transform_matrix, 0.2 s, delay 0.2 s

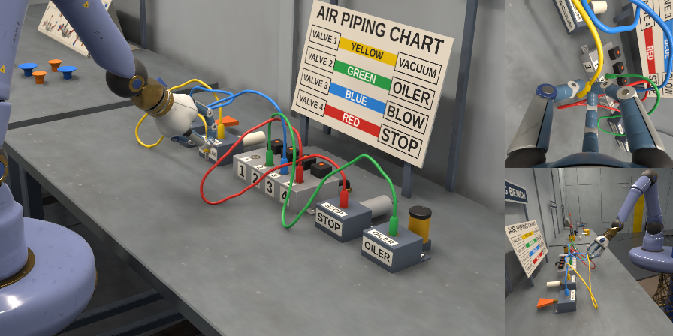R 456 359 118, 61 41 -67, 77 -52 38, 7, tips 0 -15 146, 7 8 144, -3 8 142. Base. Camera 273 -1147 714, 17 90 -40, 98 -18 1
matrix: 0.192 0.766 0.613 0.456 0.752 -0.517 0.410 0.359 0.631 0.382 -0.675 0.118; gripper: 0.007; thumb: 0.000 -0.015 0.146; index: 0.007 0.008 0.144; middle: -0.003 0.008 0.142
base: 0.000 0.000 0.000

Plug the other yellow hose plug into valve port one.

matrix: 0.177 0.645 0.743 0.493 0.538 -0.696 0.476 0.385 0.824 0.316 -0.470 0.112; gripper: 0.031; thumb: 0.000 0.017 0.124; index: -0.024 -0.014 0.113; middle: 0.024 -0.013 0.114
